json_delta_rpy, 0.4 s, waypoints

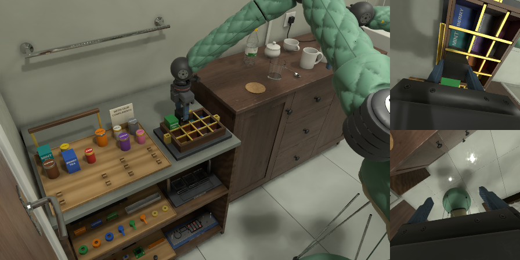R 631 -116 1018, 0 0 -100, 0 -100 0, 110. L 684 553 839, -1 0 -100, -95 -30 1, 49. Base. Camera -303 789 1609, 73 -22 -65, -26 -96 3

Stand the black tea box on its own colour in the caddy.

{"right": {"position": {"x": 0.1, "y": 0.0, "z": -0.1}, "rotation": {"roll": -0.1, "pitch": 0.0, "yaw": 0.0}}, "left": {"position": {"x": -0.4, "y": -0.3, "z": -17.8}, "rotation": {"roll": 0.1, "pitch": 0.0, "yaw": 0.0}, "grip": 0.41}}
